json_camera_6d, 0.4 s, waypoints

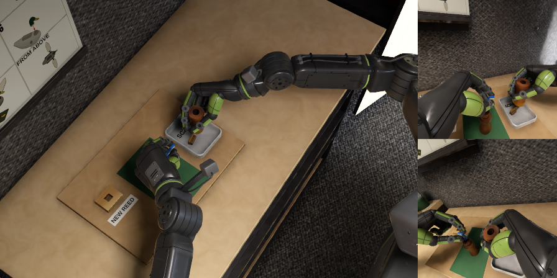R -41 -27 1310, -47 86 19, -81 -51 28, 0, tips 15 38 123, 24 52 124, 6 52 124, -10 45 57, -22 42 51. L -82 24 1271, 21 -21 96, 76 65 -2, 1, tips 15 -40 124, 24 -56 125, 6 -56 125, -11 -42 56, -22 -42 51. Base. Camera 2006, 3 -50 -86
{"right": {"position": [-0.041, -0.027, 1.310], "rotation": [-0.338, 0.022, -0.941, -0.814, -0.509, 0.280], "gripper": 0.000, "thumb": [0.015, 0.038, 0.123], "index": [0.024, 0.052, 0.124], "middle": [0.006, 0.052, 0.124], "ring": [-0.010, 0.045, 0.057], "little": [-0.022, 0.042, 0.051]}, "left": {"position": [-0.082, 0.024, 1.271], "rotation": [0.614, -0.733, -0.292, 0.761, 0.648, -0.024], "gripper": 0.001, "thumb": [0.015, -0.040, 0.124], "index": [0.024, -0.056, 0.125], "middle": [0.006, -0.056, 0.125], "ring": [-0.011, -0.042, 0.056], "little": [-0.022, -0.042, 0.051]}, "base": [0.000, 0.000, 0.000]}

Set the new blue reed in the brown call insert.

{"right": {"position": [-0.041, -0.027, 1.310], "rotation": [-0.338, 0.023, -0.941, -0.814, -0.509, 0.280], "gripper": 0.000, "thumb": [0.013, 0.047, 0.120], "index": [0.023, 0.050, 0.123], "middle": [0.005, 0.050, 0.123], "ring": [-0.010, 0.044, 0.057], "little": [-0.021, 0.041, 0.051]}, "left": {"position": [-0.080, 0.028, 1.276], "rotation": [0.600, -0.734, -0.317, 0.771, 0.637, -0.016], "gripper": 0.000, "thumb": [0.016, -0.055, 0.119], "index": [0.022, -0.048, 0.123], "middle": [0.006, -0.050, 0.122], "ring": [-0.011, -0.043, 0.056], "little": [-0.022, -0.042, 0.051]}, "base": [0.000, 0.000, 0.000]}
